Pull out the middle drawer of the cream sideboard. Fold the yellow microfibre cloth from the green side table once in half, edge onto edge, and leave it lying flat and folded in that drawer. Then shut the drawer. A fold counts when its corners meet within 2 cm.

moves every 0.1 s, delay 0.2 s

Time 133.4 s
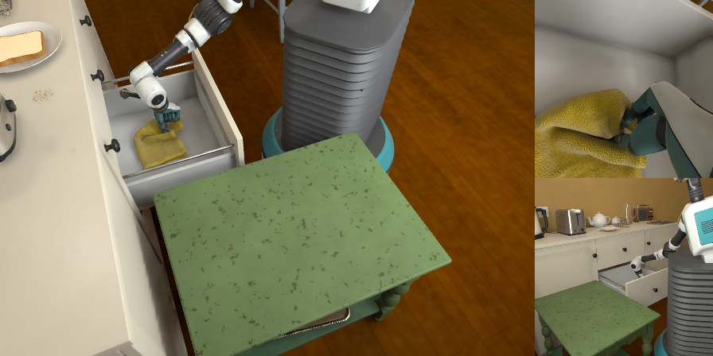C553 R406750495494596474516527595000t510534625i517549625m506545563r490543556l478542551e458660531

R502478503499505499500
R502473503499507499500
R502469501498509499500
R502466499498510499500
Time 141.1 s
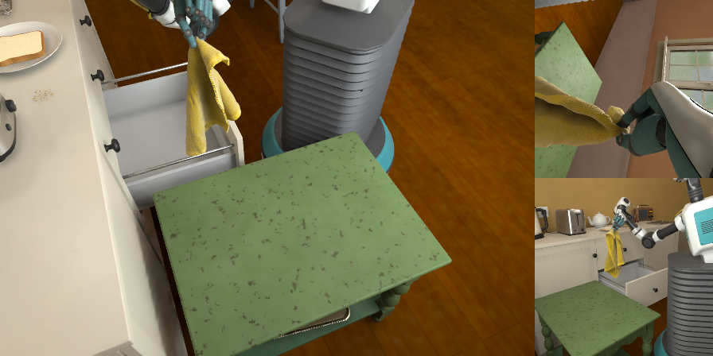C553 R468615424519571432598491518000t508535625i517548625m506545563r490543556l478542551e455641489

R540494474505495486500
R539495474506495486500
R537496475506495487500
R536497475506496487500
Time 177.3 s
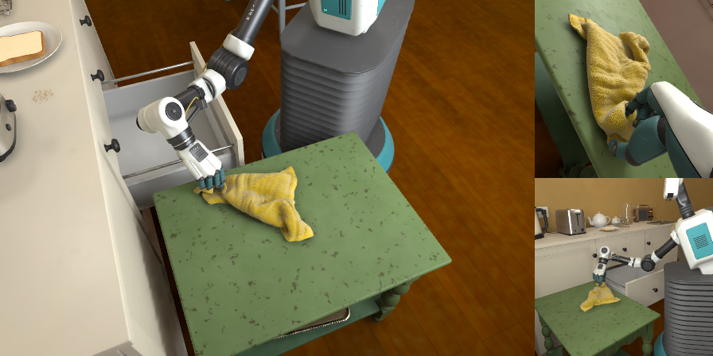C553 R461705401498600496581500442022t515521624i516572626m507544574r490540566l479539560e470675483

R507467494
R508468493499499499500
R508474494
R507479494
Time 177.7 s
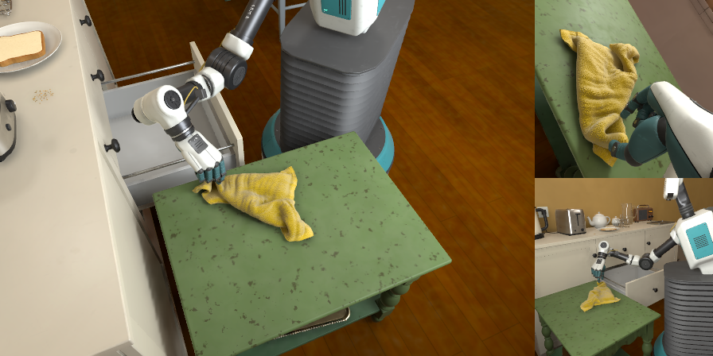C553 R463693399498600496581500442022t515521624i516572626m507544574r490540566l479539560e470671479

R506485496
R504490498
hold
hold
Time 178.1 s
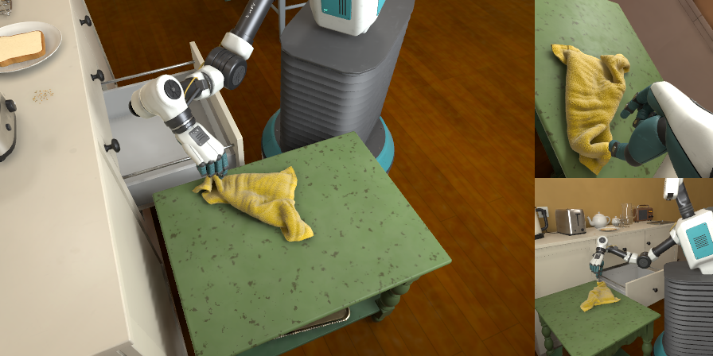C553 R466686397499600495582499443022t515521624i516573626m507544574r490540566l479539560e470669476

hold
R504498501500501500500
R508497503501502499500
R515495505502504498500
R522493507503506497500
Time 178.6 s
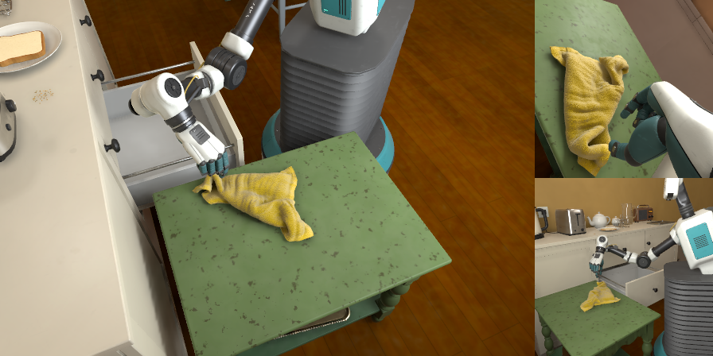C553 R466686397499600495581498442022t515521624i516573626m507544574r490540566l479539560e471670476

R531492509505508496500
R538493512506511494500t500498500i500502500
R544493513507513493500
R548494514508515491500t500499500
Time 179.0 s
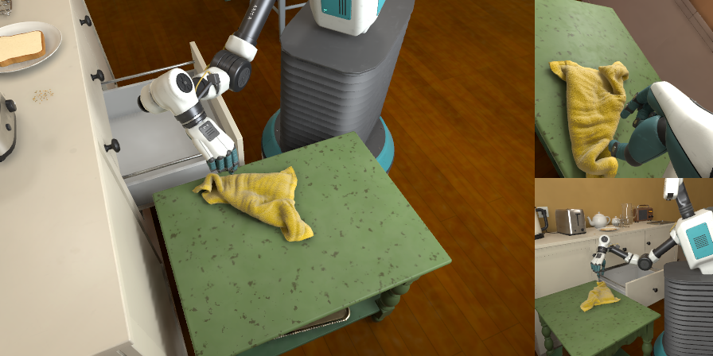C553 R475684400503600500576498435023t515521624i516573626m507544574r490540566l479539560e476674477

R549495512508516490500
R547498511508517489500
R545500509508517489500
R541502508507516489500
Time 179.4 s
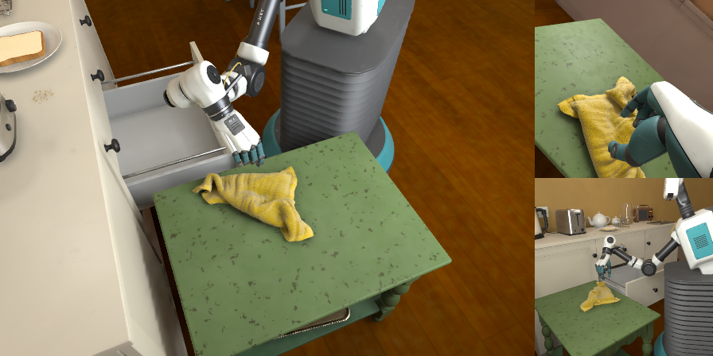C553 R494682405516598508561497421025t515519624i516574626m507544574r490540566l479539560e488681480

R537503507506514490500
R532503506506513490500
R525502504505510492500
R518501502504508494500
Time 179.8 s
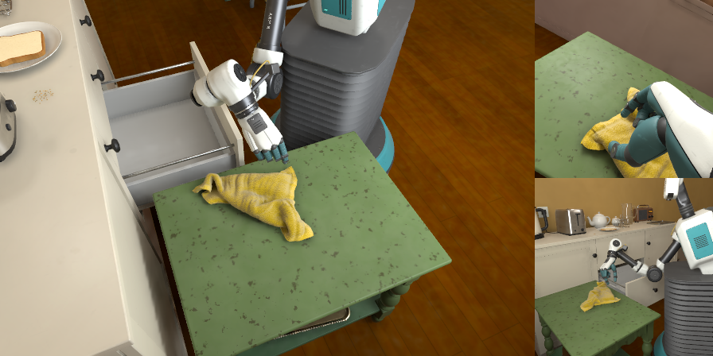C553 R510684409532594512543498410025t515519624i516574626m507544574r490540566l479539560e501686483

R512500502502505496500
R508499501501503498500
R504499501
hold
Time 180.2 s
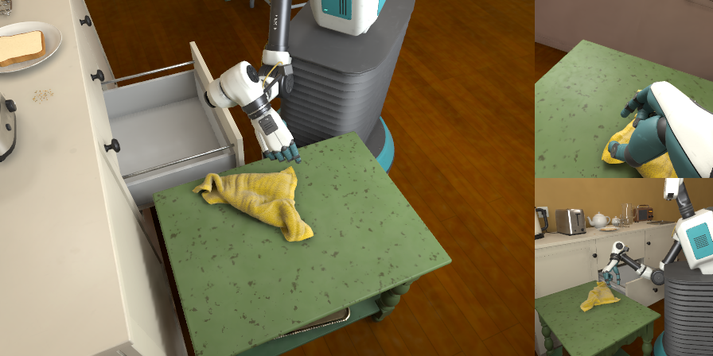C553 R516684410540591513533499406025t515519624i516574626m507544574r490540566l479539560e507688485

hold
R501500501
R501507501501500500500e498508499
R501517500e499519497
R501526500501500499500e499530495
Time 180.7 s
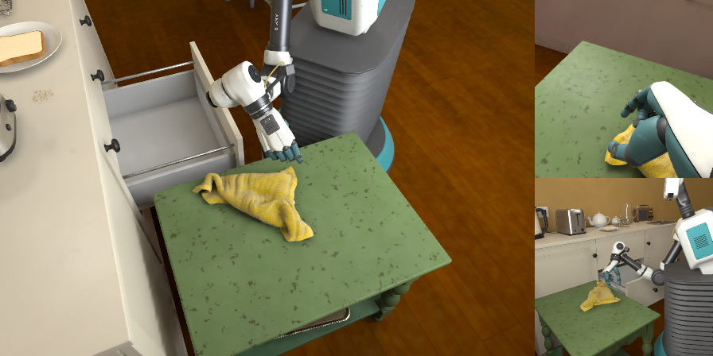C553 R517685410540591513533499406025t515519624i516574626m507544574r490540566l479539560e507688485

R501526500e499534494
R501522500e499533492
R501513500499500501500e499528488
R501502500e498517489
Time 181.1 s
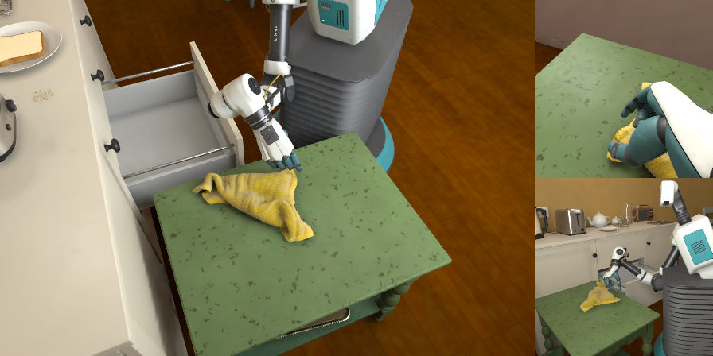C553 R517695410541590514533500406025t515519624i516574626m507544574r490540566l479539560e507701483

R501496500
hold
R501499501
R501501501500500500500
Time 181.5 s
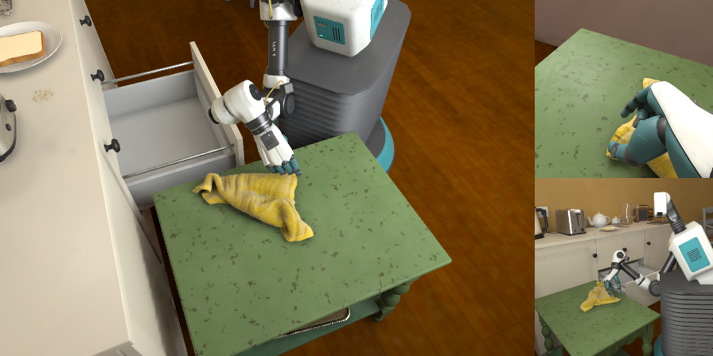C553 R517697410541590513533499406025t515519624i516574626m507544574r490540566l479539560e507705480

hold
R499502501500499500500
R496506503500497498500
R492512506499496496500
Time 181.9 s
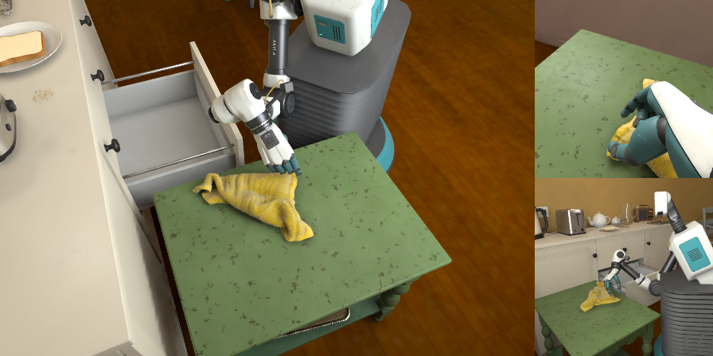C553 R517697410541590513533499406025t515519624i516574626m507544574r490540566l479539560e507705481

R490518507499495495500
R491519507499495495500
R494518504500496497500
R497517503
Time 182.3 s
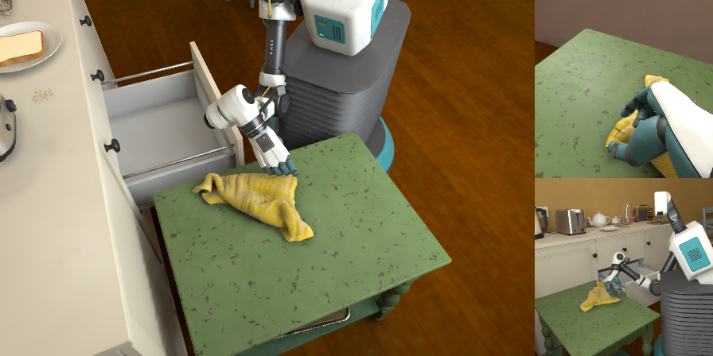C553 R514702412544588515538497408025t515519624i516574626m507544574r490540566l479539560e501707486

R500515501500499500500
R501512501
hold
hold
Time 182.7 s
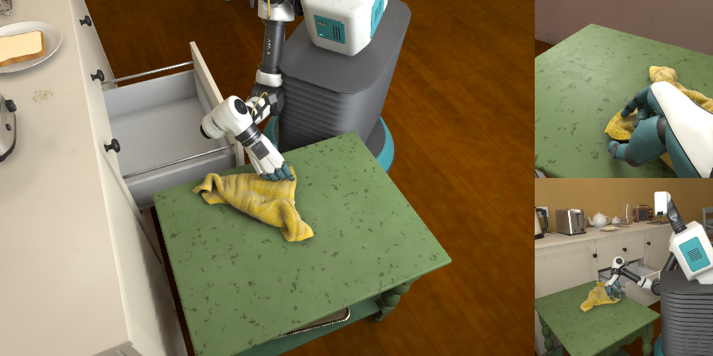C553 R512708412545588516541495409025t515519624i516574626m507544574r490540566l479539560e500708489

hold
Rt500503500i500496500
R500503501t499505500i499494500
hold
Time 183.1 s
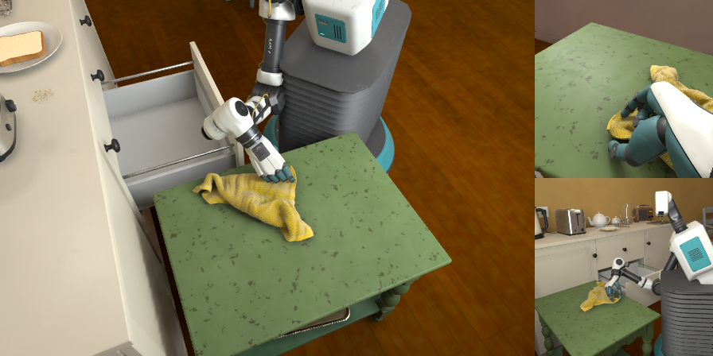C553 R513709413545588516541495409024t516520624i516574626m507544574r490540566l479539560e500708489

Rt499504500i499494500
Rt499504500i500493500
Rt499504500i500493500
Rt499504500i501492499
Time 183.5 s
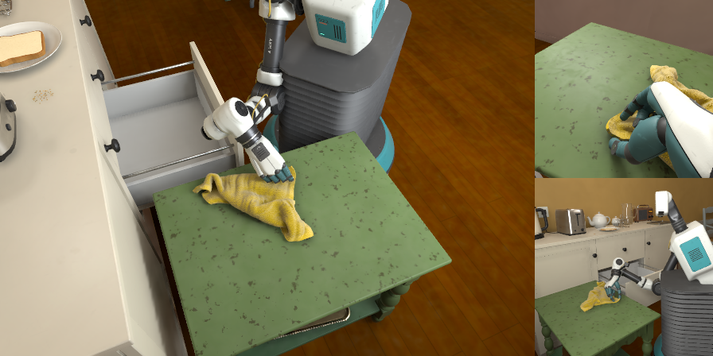C553 R513709412545588515541495409016t516524624i515567626m507544574r490540566l479539560e500709489

Rt499505500i501492499
R500503502t500505500i501493500
Rt500505500i501495500
Rt500505500i501494500
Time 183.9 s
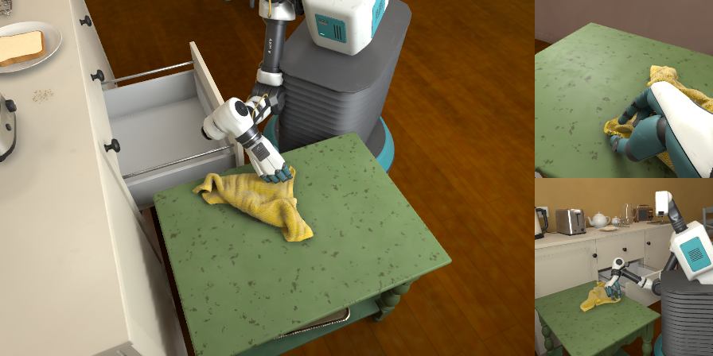C553 R513709412545588515541495409007t515529625i516559626m507544574r490540566l479539560e500709489

R500503502501500499500t500505500i501493500
Rt500506500i501493499
Rt500506500i501492498
Rt500508499
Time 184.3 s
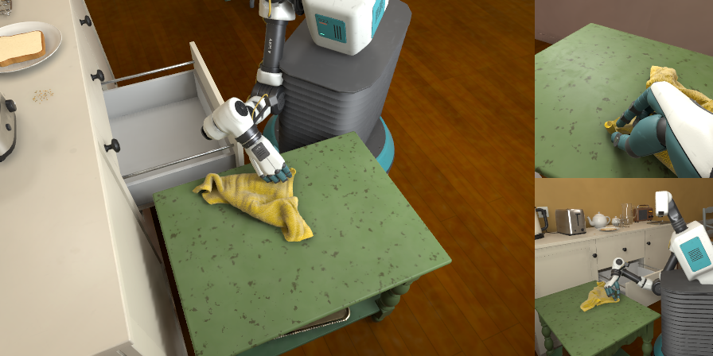C553 R513709412545588515541494409001t515533625i517554626m507544574r490540566l479539560e500709489

Rt500507498
Rt500509497i501492497m500500498r500500498l500500498
Rm500500497r500500497
Rm500500497l500500497
Rm500500497r499500497
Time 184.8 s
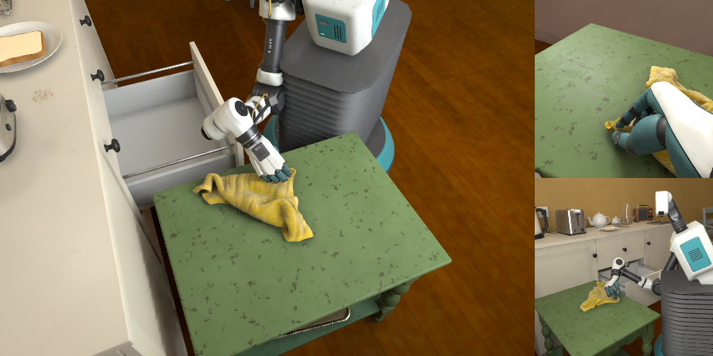C553 R513709412545588515541494409000t515534625i516553626m507544572r491540564l479539558e500709489

Rm500500497r499501498l500501498
hold
R500502502r500501499
R501499502
R501494501
R501486500501501501500
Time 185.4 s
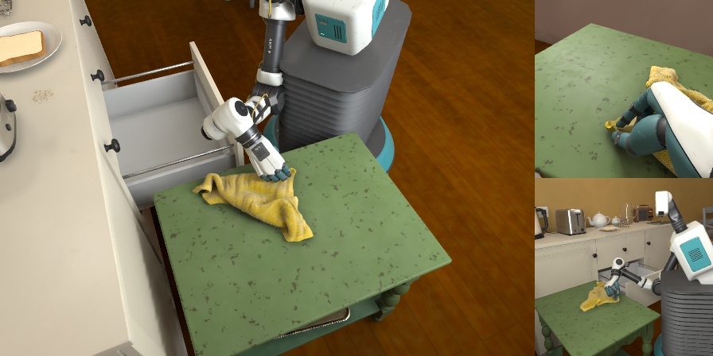C553 R513709412546588515541495409000t515535625i516553626m507544569r490541561l479540555e500709489

R502476498499501502500
R503468497498502503500
R502463495496502504500
R500459492493503506500
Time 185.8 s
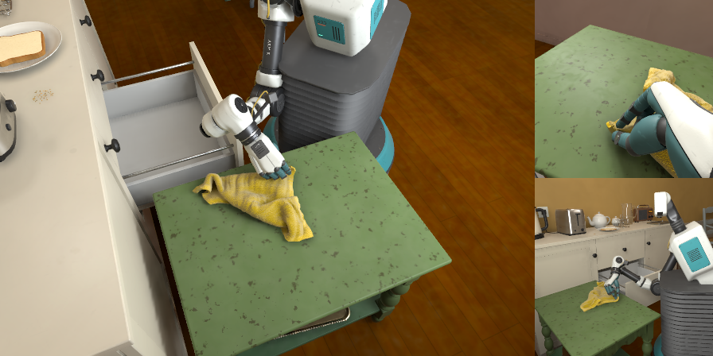C553 R512703412545588515540495408000t515535625i516553626m507544568r490541561l479540555e500707485

R498457489491503507500
R495456487490504508500
R493455485490505508500
R490455483490505508500
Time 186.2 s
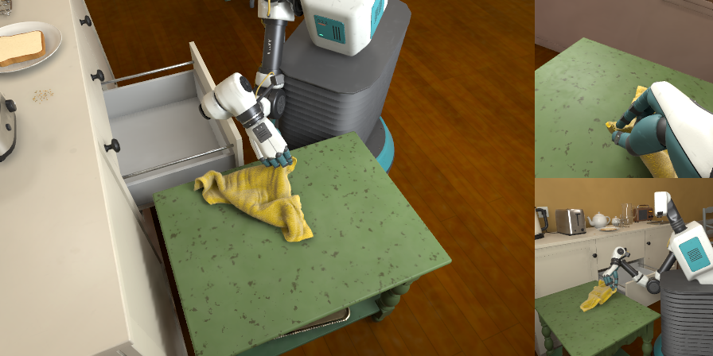C553 R512688408538592505537490408000t515535625i516553626m507544568r490541561l479540555e499702476

R488456480490505508500
R485459478492504508500
R483461477495504508500
R483466477498504507500
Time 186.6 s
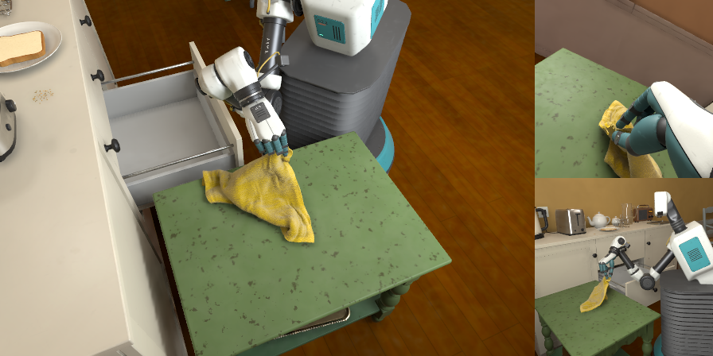C553 R507671400528596490532481407000t515535625i516553626m507544568r490541561l479540555e494693466

R484470479500504505500
R487477483501503504500
R489482487501502503500
R493488491
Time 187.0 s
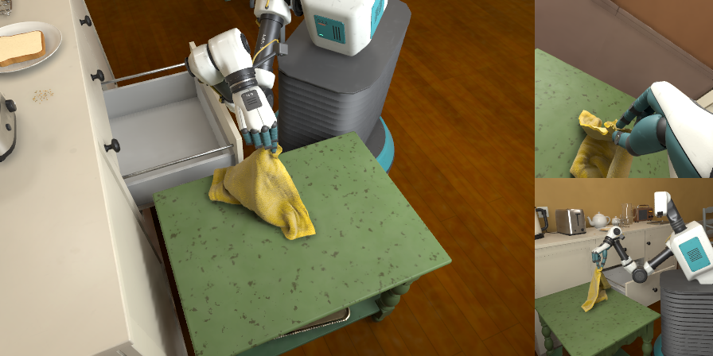C553 R500658391519597487529481406000t515535625i516553626m507544568r490541561l479540555e488682457

R496493495500501501500
hold
hold
hold
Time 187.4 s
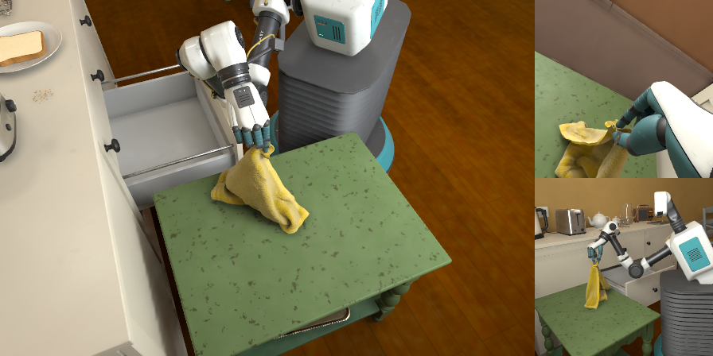C553 R497654388517598487528483406000t515535625i516553626m507544568r490541561l479540555e486678455

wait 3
R502500501
hold
hold
R501498500
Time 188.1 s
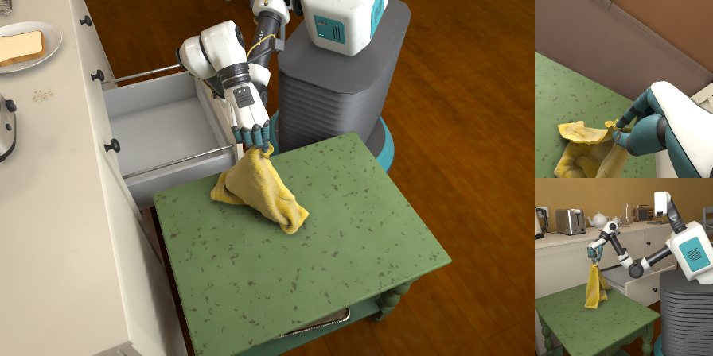C553 R497655388517598487528483406000t515535625i516553626m507544568r490541561l479540555e486679455

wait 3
R500499498
R498498494499500500500
R495497488497501500500
R492497482496501501500
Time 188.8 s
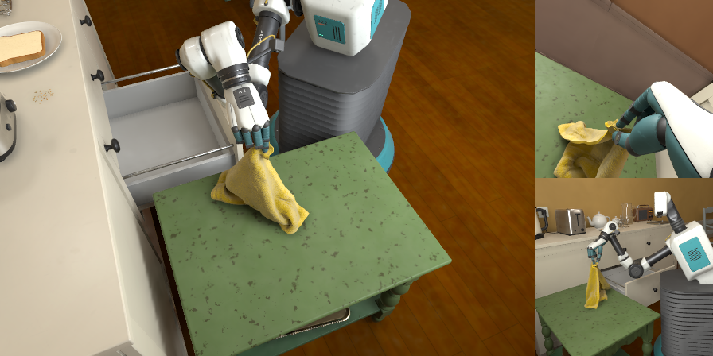C553 R497654387517598487528482406000t515535625i516553626m507544568r490541561l479540555e486678455

R488498474495502501500
R485500468494502501500
R483503463493503500500
R482506461493503500500
